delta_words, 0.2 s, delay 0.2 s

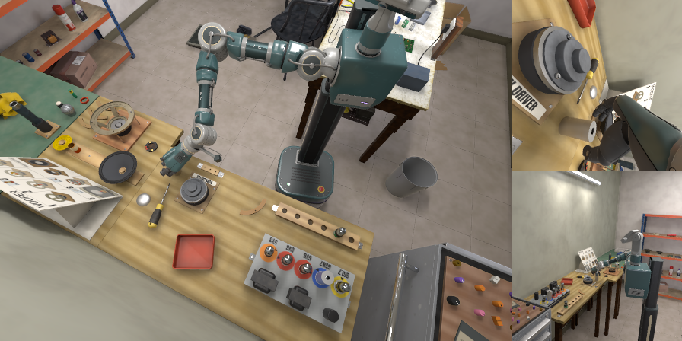R -329 814 425, -58 75 32, -49 0 -87, 55, tips 15 12 124, 24 82 126, 6 82 125, -10 40 66, -22 39 60. Base. Camera 891, 1 90 44, 100 -1 0

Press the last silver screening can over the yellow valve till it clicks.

R down 32 tipaway 0 close 10t500505500i500495500m500495500r500500500l500500500 B500500500
